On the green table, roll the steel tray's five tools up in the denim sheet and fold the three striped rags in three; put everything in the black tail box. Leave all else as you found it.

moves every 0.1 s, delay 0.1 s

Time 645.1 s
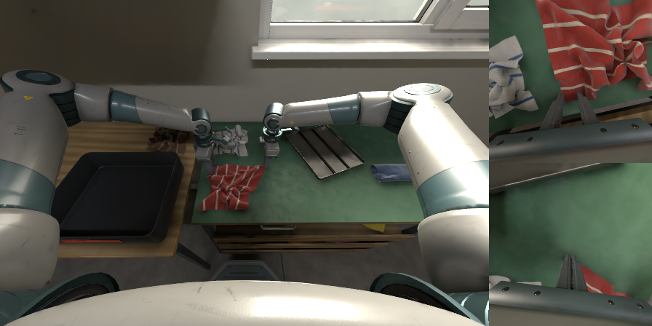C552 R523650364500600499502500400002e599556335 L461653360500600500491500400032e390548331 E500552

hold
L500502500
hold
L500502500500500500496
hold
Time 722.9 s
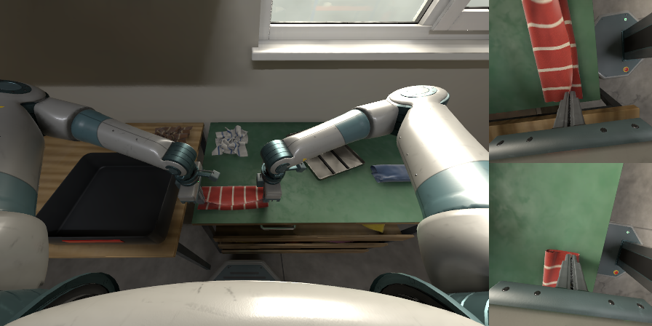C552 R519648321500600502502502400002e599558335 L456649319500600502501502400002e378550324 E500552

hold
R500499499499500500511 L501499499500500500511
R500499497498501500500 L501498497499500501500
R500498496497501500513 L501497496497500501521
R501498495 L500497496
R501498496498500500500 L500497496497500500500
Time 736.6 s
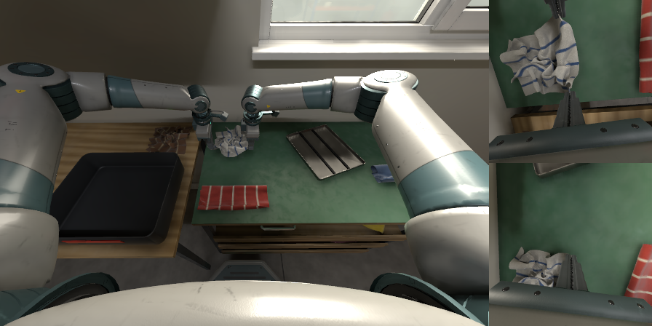C552 R507636384500598518501518402002e585547340 L458636384500598518501518402002e388540329 E500552

R517438507522500500500 L497438505522500500500
R515437507522500500500 L498436506522500500500
R512435507522500500500e518464489 L498435506522500500500e485471485
R510435506522500500500e515465489 L499434506522500500500e488472486
R507434506522500500500e511466489 L500434506522500500500e490473487
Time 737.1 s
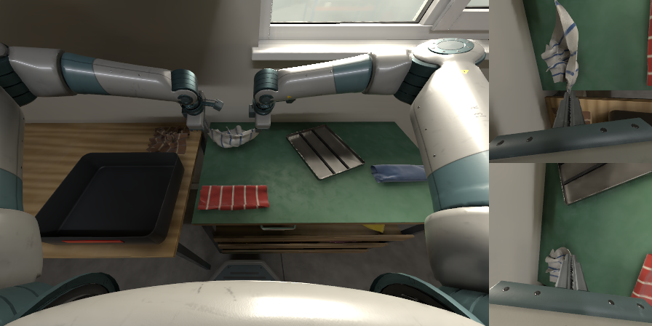C552 R513611387499588547501547412002e595531335 L457611386500588547501547412002e381528322 E500552

R507435506521500500500 L500435506521500500500e493477488
R505439506519500500500 L500440506519500500500e494480489
R504446505517500500500 L500446505517500500500e496484491
R502457504514500500500 L500457504514500500500e497487493
R501467503511500500500 L500467503510500500500
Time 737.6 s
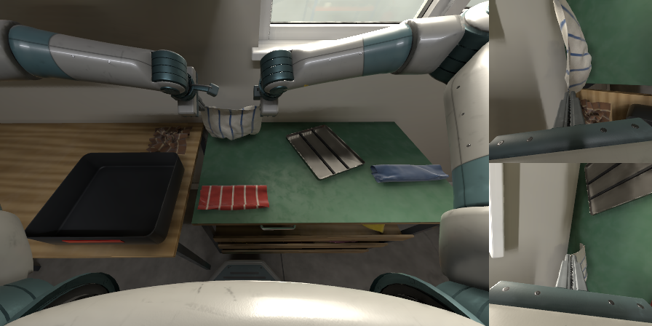C552 R515589390499574567501567426002e598522332 L457589389500574567501567426002e378520318 E500552

R500480501 L500480502506500500500
hold
L501495500502500500500
R501498499 L501498499
hold
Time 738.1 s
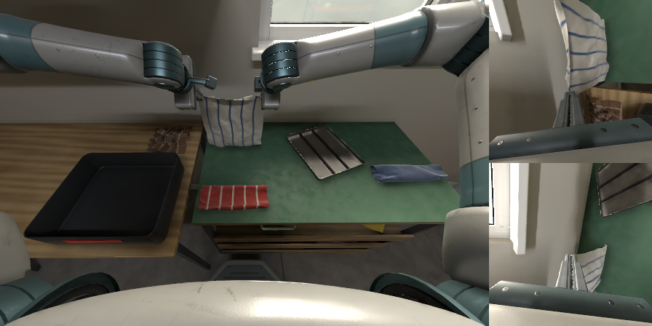C552 R515580391499567574501574433002e599518330 L457580390500567574501574433002e377517317 E500552

hold
hold
hold
hold
hold
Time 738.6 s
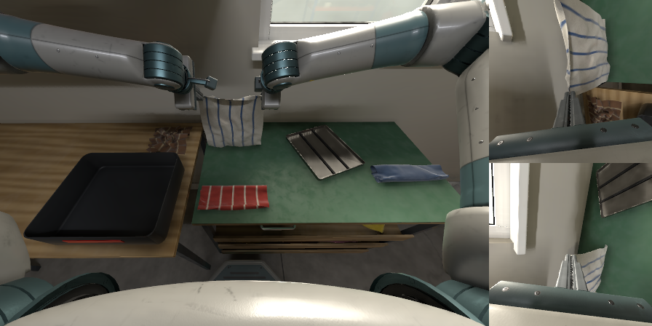C552 R515580391499567574501574433002e599518330 L457580390500567574501574433002e377517317 E500552

hold
R500499499
R500499499501500500500
R501500496500500500500 L500500496
R504504489497500500500 L500503489497499501500
R506509480494501500500 L500508479493499501500
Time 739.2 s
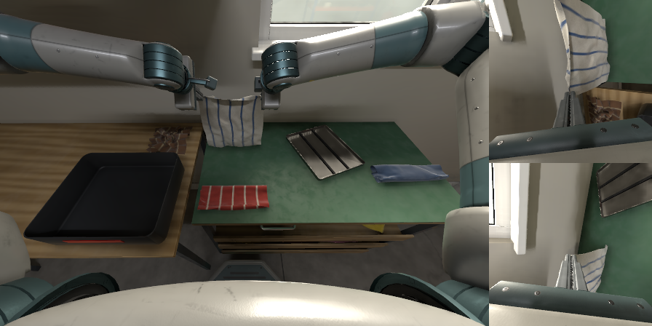C552 R516581390499567574501574433002e599518330 L457581390500567574501574433002e377518317 E500552

R507515470489501500500 L501514469488499501500
R506521463485501500500 L500521462485500500500
R505526459482500500500 L499526459482500500500
R504530458481500500500e503506500 L498530458481500500500e499502500
R503531459480500500500 L499532458480500500500
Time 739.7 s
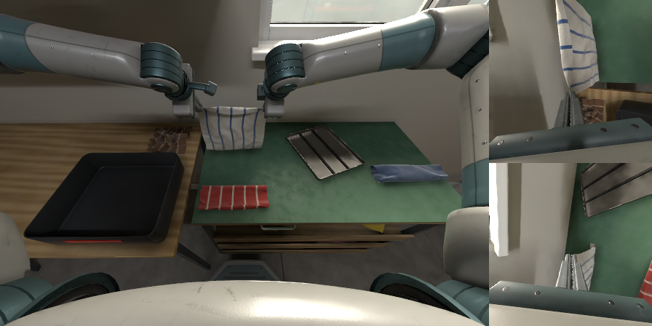C552 R518587379499578563501563422002e601520330 L457587379499578563501563422002e376517316 E500552

R503533460480500499500 L500532459480500500500
R502533460479500500500 L500533460479500500500
R502534461480500500500 L500534461479500500500
R501534462480500500500 L500534462480500500500
R501535463482500500500 L501534463482500500500
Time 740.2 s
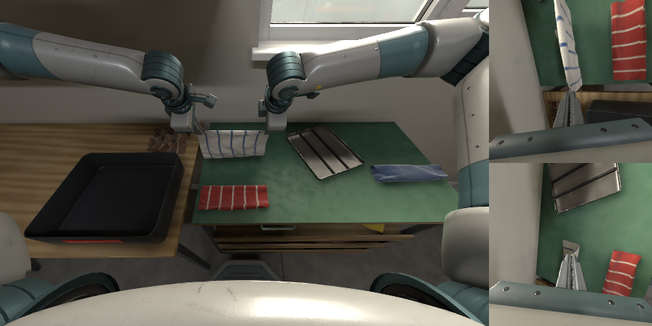C552 R519601363500592539501539408002e602524331 L456601362499592539501539408002e376520317 E500552

R501534463483500500500 L501534463483500500500
R501534463484500500500 L501534463484500500500e503517507
R501534464484500500500e498521505 L500534464484500500500e502517506
R501534464484500500500 L500534464485500500500
R500534465485500500500 L500534465486500500500
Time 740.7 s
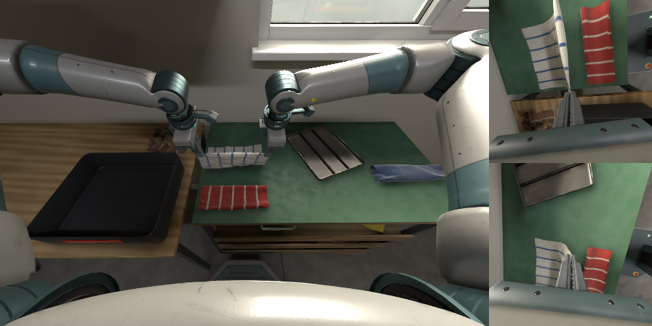C552 R519616347500599514501514401002e602534333 L457616346500599514501514401002e377528320 E500552

R501532466487500500500 L500532466487500500500
R501529469489500500500 L500528469489500500500
R501524473491500500500 L500524473490500500500
R500519479493500500500 L500519479492500500500
R500513485495500500500 L500513485
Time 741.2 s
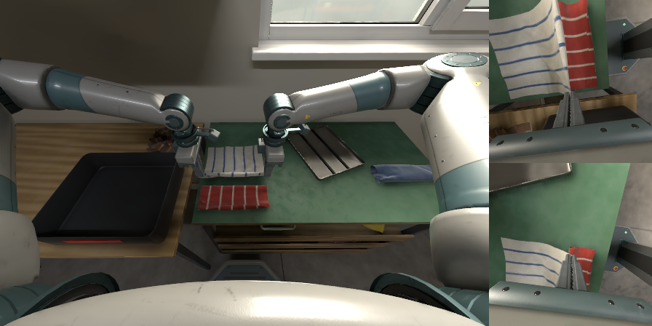C552 R519629335500600497501497400002e602543334 L457629334500600497501497400002e377536322 E500552

R500508491 L500507491497500500500
R501503495498500500500
hold
hold
hold
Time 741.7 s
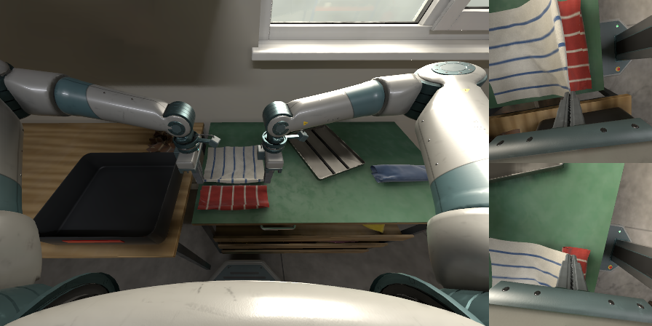C552 R519632332500600494501494400002e602545334 L457631331500600493501493400002e377538322 E500552

R500500504498500500500 L500501503498500500500
R500502510496500500500 L500503507496500500500
R500504517493500500500 L500505513493500500500
R500507522491500500500 L500507518491500500500
R500508525491500500500 L500509521491500500500
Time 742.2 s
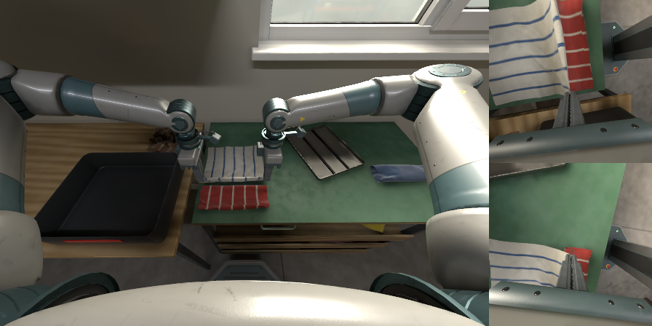C552 R519633336500599488501488401002e601546335 L457633334500599488501488401002e378539323 E500552

R500510525492500500500 L499511523492500500500e513508509
R499511525493500500500e487511507 L499513523493500500500e514511510
R499513524493500500500e486511505 L499514523493500500500e515512510
R500515525494500500500 L499516523494500500500
R500517524495500500500 L499517522496500500500
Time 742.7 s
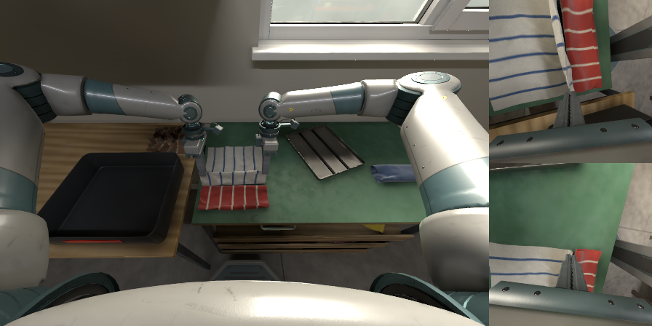C552 R519638347500597475501475403002e596551336 L456638345500597475501475403002e384544327 E500552

R500520522 L500520521497500500500
R501521521 L500521519
R501521516 L500521515
R501520512 L500519510
R501517507 L500516506501500501500
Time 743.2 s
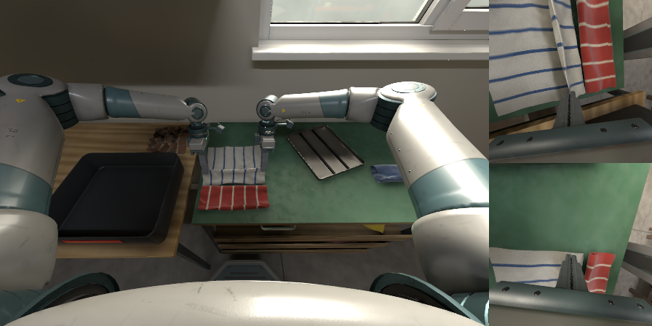C552 R519647355500596473501473404002e592557337 L456647352501596472501472404002e388550329 E500552

R501514504501500500500 L500512503502500501500
L500507501
L500503500501500500500
L500501499
hold
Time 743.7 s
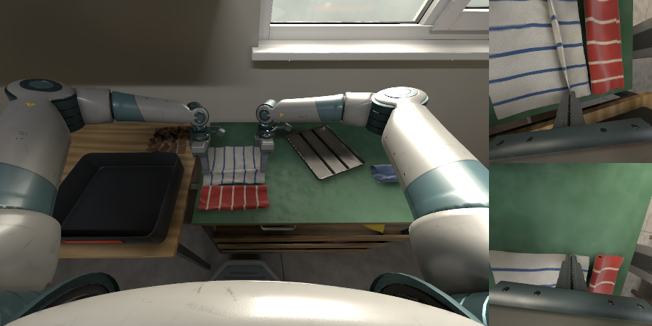C552 R519650357500596473501473404002e591560338 L456651353500597474501474403002e389552330 E500552

hold
hold
R500499500496500499500 L500499499496500500500
R500499501492500499500 L500498500491500500500
R500499502486500499500 L499499501486500500500
R501499503482500500500 L499499502481500500500
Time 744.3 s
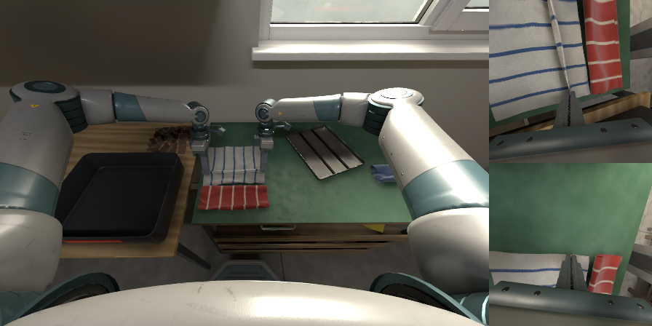C552 R519650357501595469501469405002e589560338 L456650353501595469501469405002e389553331 E500552

R501499503479500500500 L500499502479500500500e532519513
R500498502478500500500 L500498501478500500500
R500498502480500500500 L501497501480500500500
R500498501482500500500 L500497500482500500500
R500498501486499500500 L500497500486500500500
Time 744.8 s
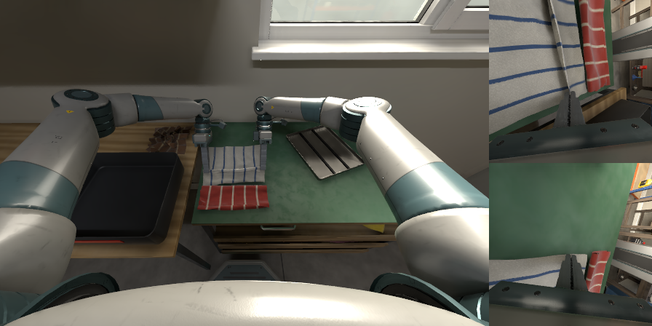C552 R518650359501582443501443418002e577567340 L456650354502582443501443418002e400560334 E500552

R500499500490499500500 L500498499489501501500
R501498499494499499500
R501499498497500499500
L500499499499500500500
hold
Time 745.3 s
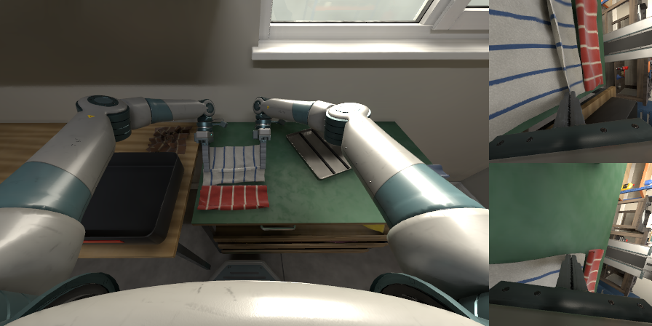C552 R518650359501575433501433425002e568572340 L456650355501574433501433426002e408565336 E500552

hold
hold
R501497501500500500510 L500497500500500500510
R501495503500500500520 L500496502500500500520
R500494504 L501494504
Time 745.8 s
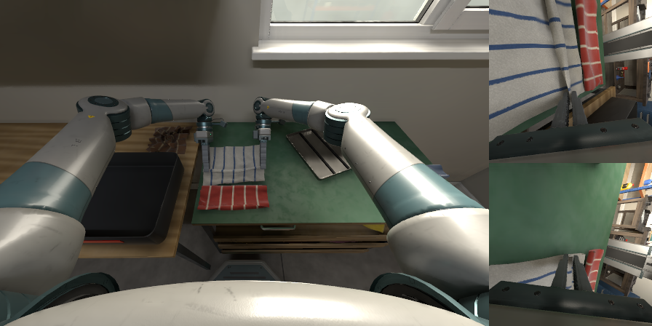C552 R519649360501574433500433426022e567572340 L456649355501574433501433426022e408565337 E500552

R500494504 L501494504
hold
R500497501
hold
hold
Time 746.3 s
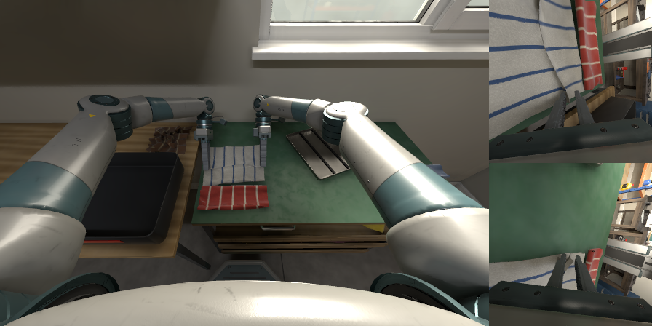C552 R518648361501574433501433426022e566571340 L456648356501574433501433426022e409565337 E500552

hold
hold
R501497506504500500503 L500497507503500501503
R501494514508500501508 L500495516507500501508e506491502
R501491524513499501500 L500491527513501501500e505482503
R500489531517499501500 L500489533518501501500
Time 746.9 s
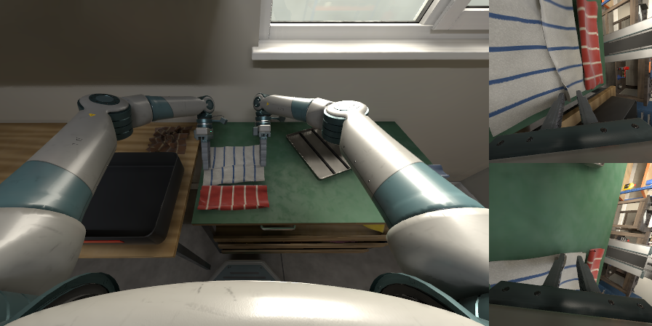C552 R519647363501577436501436423030e567570341 L456647358501576435501435424030e410564337 E500552

R500487533520498501500 L500487535521501501500
R499486533522498502504 L499487534523500501504
R499487533523497502500 L499487533523500501500
R498489533524497502500 L499488532524500501500
R498495533524496502500 L499494532523501500500e487482496
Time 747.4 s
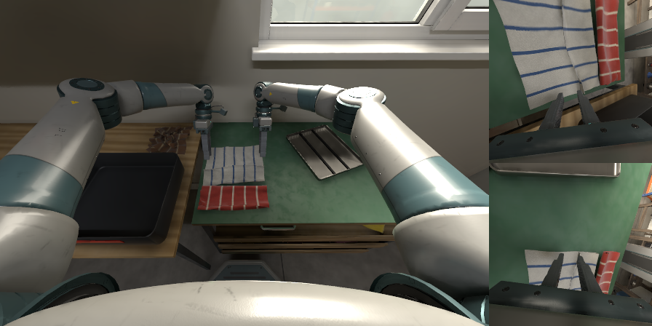C552 R518643376501591458504458409034e572561341 L455644372499591459502459409034e406554337 E500552

R498501534523495502500 L499501533523501500500e490488497
R498509532521495502500 L499510532521500500500e494495498
R498515530518495501500 L499516529518500500500
R498517524515496501500e499503500 L499518523515500500500
R498516518511497501500 L500516517511500500500
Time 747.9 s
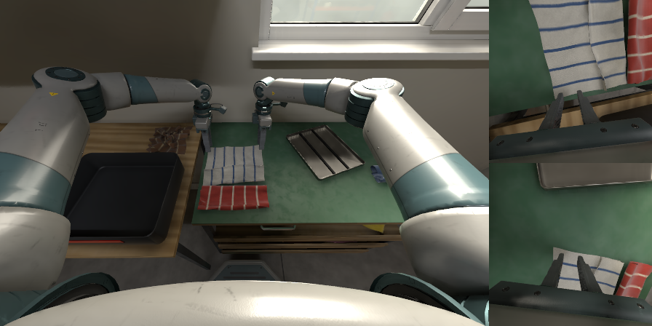C552 R517645390501599488511488401034e577556341 L455645386498599488501488401034e401549335 E500552

R499510510507498501500 L500510510507500500500
hold
hold
hold
hold
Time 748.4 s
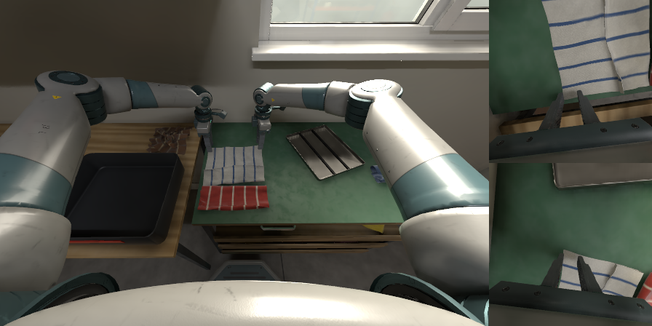C552 R517650395500600498514498401034e577557341 L455650391498600498501498400034e401550335 E500552

R500499499
R500500499 L500499499
R500503500 L500502500
R500506501 L499506501
R500509503 L500509502
R500510503 L500509502501500500500
L500507501
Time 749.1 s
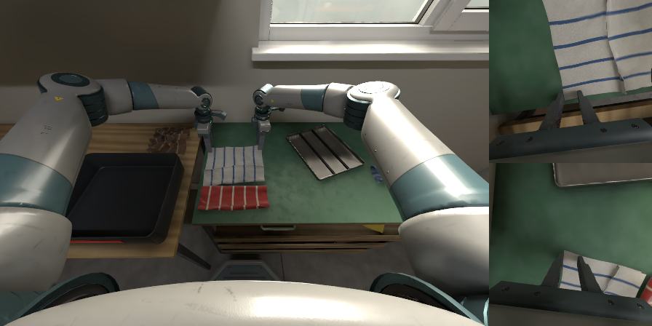C552 R517651396500600498514498401034e576559341 L454652391498600498501498400034e401552335 E500552

L500503500
hold
hold
R501500499
R501501500 L500501500
R500503501 L500502500
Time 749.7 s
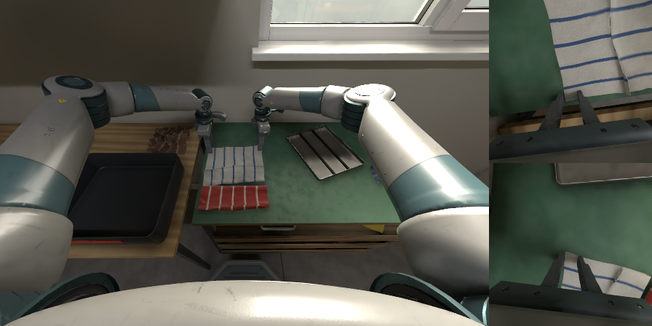C552 R516653397500600498514498401034e575560341 L454653392498600498501498400034e401553335 E500552

R500504500 L500503500
R500504499501500499497 L500503500500500500497
R500505499 L500503499
R500505499500500500494 L501503499500500500494
R500504499 L500503499
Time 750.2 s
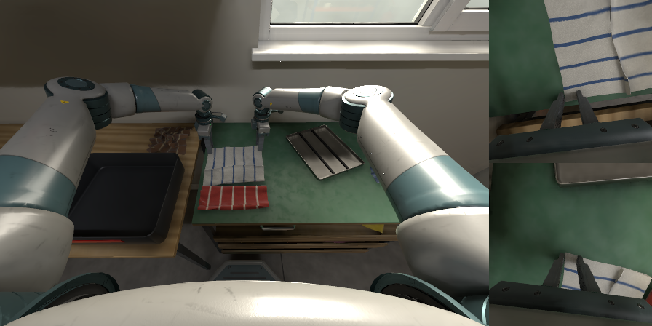C552 R516654397500600498514498401032e575561342 L454654392498600498501498400032e402554336 E500552

R500504499500501500496 L500503499500500500496
hold
R500504499501500500495 L500504499500500500496
R500503498
R500503499501500500496 L500503499500500500495
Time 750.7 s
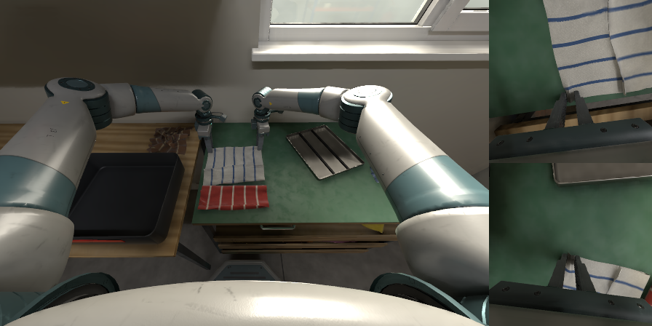C552 R517654397501600497513497401020e574561342 L454654392498600497501497400020e402554336 E500552

R500504498
R500504499500500500496 L500503499501500500496
R500503498
R500503499500500501494 L500503499501499500494
R500503499500500501494 L500503499500499500494
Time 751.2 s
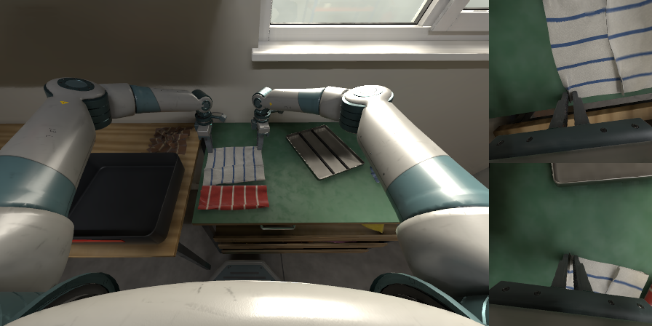C552 R517654396501600497513497401013e575561342 L454654391498600497501497400012e401554336 E500552

hold
R501504499501500500500
hold
hold
R501503500
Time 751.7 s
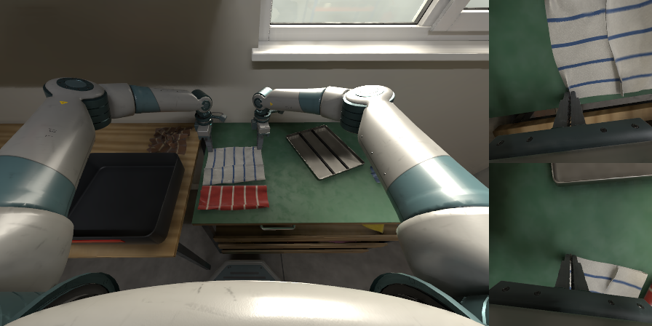C552 R517654396500600498513498401004e575561342 L454654391499600497501497400003e401554336 E500552

hold
hold
hold
R501504500
hold
hold
hold
R501503499
hold
hold
R501504500
hold
hold
hold
R501503499 L500504499
hold
hold
R501504500
L500503499
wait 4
L500504499
R501503499
L500503499
hold
R501504500
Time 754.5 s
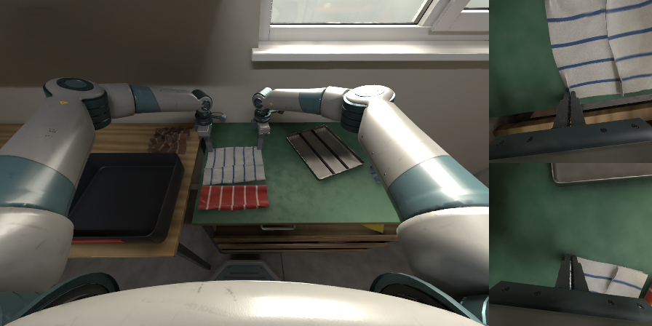C552 R517654396500600498514498401004e576561342 L455654391499600497501497400003e401554336 E500552

hold
hold
hold
L500504499
hold
hold
hold
L500503499
hold
hold
R501503499 L500504499
hold
L500503499
R501504500
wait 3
R501500498501502500500 L500499498501500500500
R501496496501503500500 L500496497
R501492495501504500500 L500492496502500499500
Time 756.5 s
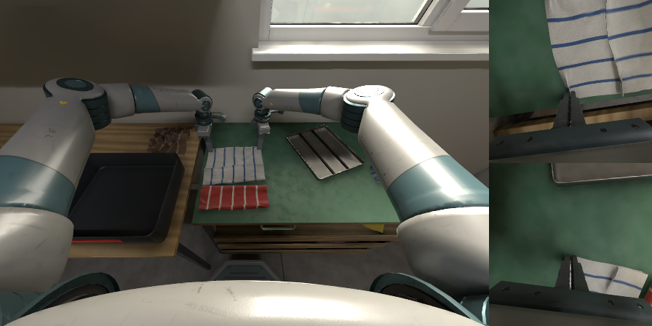C552 R517654396500600498513498401004e576561342 L454654391499600497501497400003e401554336 E500552

R501488494501504500495 L500488495
R500486494502504500500 L500485495502500499500
R500487494502503500500 L500487495502500499500
R501491496501503500500 L500491496
hold
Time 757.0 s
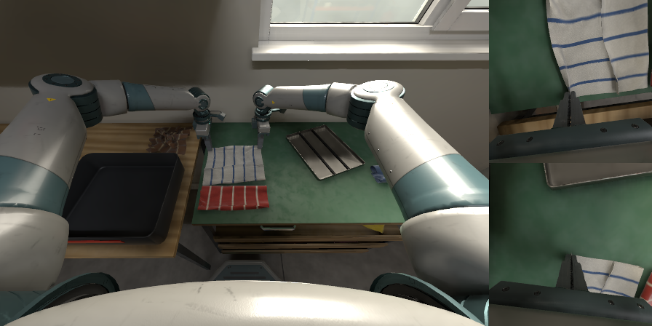C552 R517650394500600500508500400003e579557341 L454650389500600500501500400003e397551334 E500552

hold
hold
hold
R500494495504500500500 L501493496503500500500
R501488492508500500500 L501488493507500501500
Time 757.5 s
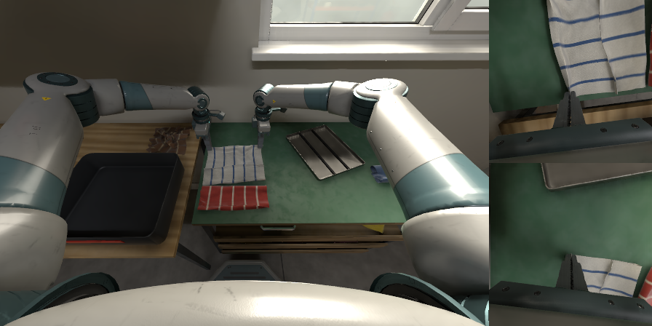C552 R517649393500600500506500400003e579556341 L454649389500600500502500400003e396550333 E500552

R501481488512501500500 L501481488512501501500
R501476483515501501500 L501476482515501501500
R500473479515501501500 L501474478515500500500
R500474475513500501500 L501474475514500499500e478480487
R500476473512499500500 L502476473512500499500e482480488
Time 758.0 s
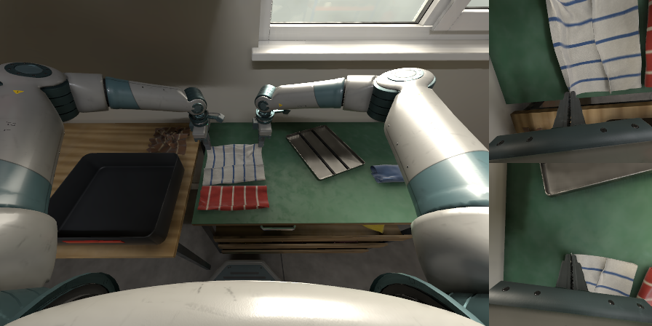C552 R517641388500598518505518402003e590547338 L455641383499598518501518402003e387542329 E500552

R501480472511499500500 L502479471511500500500e484484489
R501485470510499500500 L502486468510500500500
R501491468509499500500 L502491467509500500500
R501496466509499499500 L501496465508500500495
R501500465508499499500e506499498 L501499465508500500500
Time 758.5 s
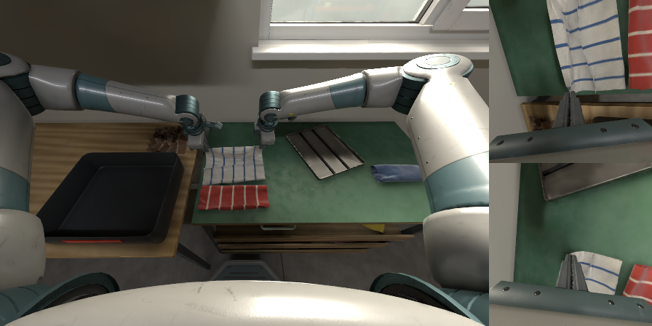C552 R517634376499594533507533406003e596542336 L455634371499594533501533406003e381537324 E500552

R501501465508499500500e502501499 L501502465508500500500
R501503466507499500500 L500504465508500500500
R501509467507499500500 L501509467507500500500
R500515469507500500500 L501514468507500500500
R500521472507500500500 L501520471507500500500
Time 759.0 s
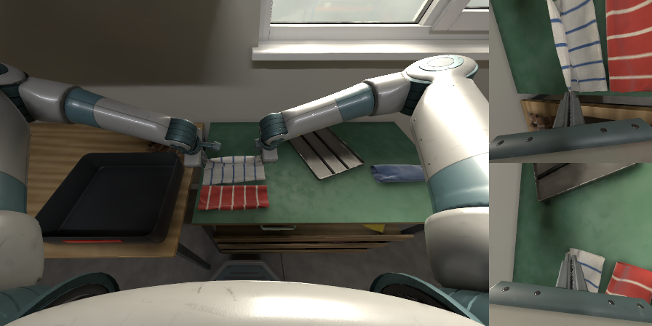C552 R518636363499590543508543410003e597545336 L455636358499590543501543410002e378543324 E500552

R500523475507500500500 L500523474506500500500
R500524479506500500500e495520503 L500524479505500500500e505527504
R500522483e493522502 L501522484505500500500
R500519488503500500500 L501519488
R500516491502500500500 L501515492503500500500
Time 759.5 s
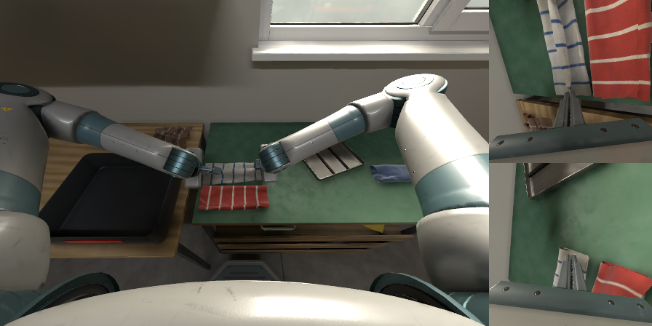C552 R518645355499587550508550414002e595553337 L456645349499587549501549413002e379552324 E500552

L500509495
hold
L500501498
R501500499
hold
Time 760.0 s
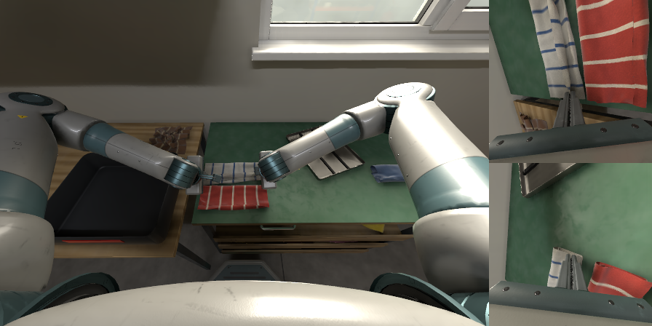C552 R518648353499586551508551414002e594557337 L456649347499586552501552414002e380557325 E500552

hold
hold
R500498498500500499510 L500498498499500500510
R500497496499500499520 L500497496498500500520
R500496495498500500500 L500496495497500500500
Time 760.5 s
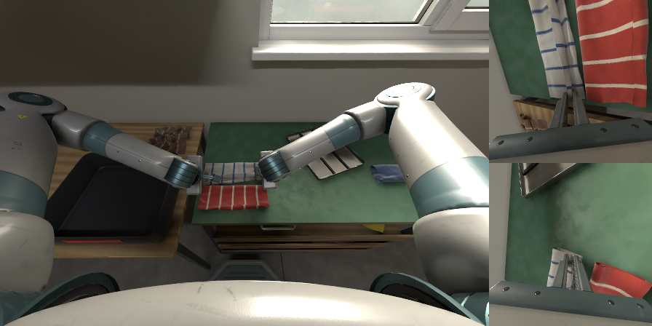C552 R518648353500586551508551414023e594557337 L456648347499586551501551414023e380556325 E500552

R500496495498500500500 L501496495
R501497496498500500500 L501496496498500500500
R500498497
hold
R500499499
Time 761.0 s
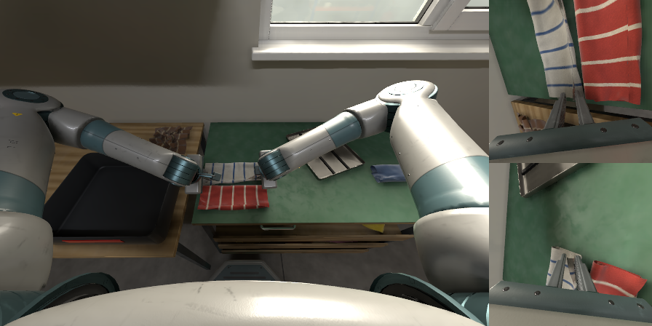C552 R518648351500587549508549413022e594556337 L456647346499587549501549413022e379555324 E500552

hold
hold
R501497490496500500504 L501497490496500501504
R501493481490501501510 L500492481491500501510
R500483476484503501500 L499482477485500500500
R497471477481504502500e505485498 L497471478481500500513e492459494
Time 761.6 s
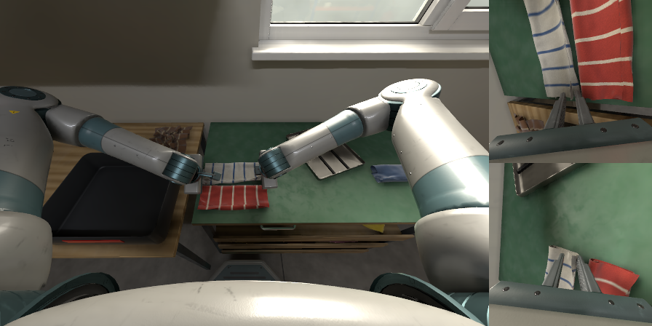C552 R518646347500591541507541409032e595554337 L456645342499591541501541409022e379551324 E500552

R491458483480505502500e502461499 L494459484480500500500e488450489
R485450489481504502500e496456500 L492451491481500500500e486447485
R479448501485503501500e488455502 L489450501484500499500e486453482
R474452509488502501503e482467503 L488453510488500499500
R472460517491501500500e480474504 L487460519491500499500
